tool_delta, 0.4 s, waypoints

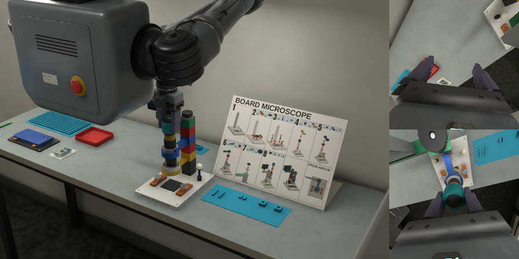R -97 669 1395, 0 100 0, 78 0 -62, 49. L -251 677 1654, 0 100 0, 1 0 -100, 94. Base. Camera 914, -1 44 90, 100 2 0

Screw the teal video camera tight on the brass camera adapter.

R500500500500500535488 L500500500 B500500500
